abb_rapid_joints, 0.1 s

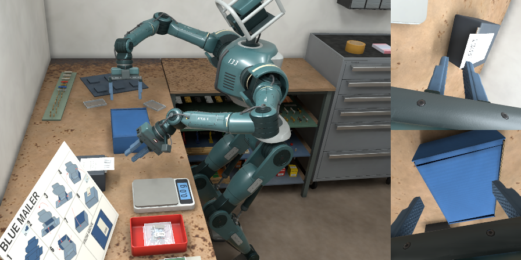R joints 109 30 -108 84 118 -70 -37, 525 -83 150, 3 30 -95, -100 8 0, 106. L joints 103 66 -114 112 49 -44 -30, 564 293 106, 74 -9 -67, 66 -8 74, 24. Torso joints 315. Base. Camera 749 1499 913, -28 -82 -50, -96 29 6
T_ROB_R: MoveAbsJ [108.7,29.6,-107.6,83.9,117.5,-69.6,-37.3], vmax, fine, tool0;
T_ROB_R: g_MoveTo 105.6;
T_ROB_L: MoveAbsJ [102.9,66.1,-114.0,112.4,48.6,-43.6,-29.5], vmax, fine, tool0;
T_ROB_L: g_MoveTo 24.0;
Set_torso [314.6];
Set_base [0.0,0.0,0.0];

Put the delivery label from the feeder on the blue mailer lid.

T_ROB_R: MoveAbsJ [108.8,29.6,-107.6,84.0,117.5,-69.6,-37.2], vmax, fine, tool0;
T_ROB_R: g_MoveTo 70.0;
T_ROB_L: MoveAbsJ [100.1,61.3,-113.8,105.6,49.3,-40.6,-29.8], vmax, fine, tool0;
Set_base [-0.1,0.0,0.0];
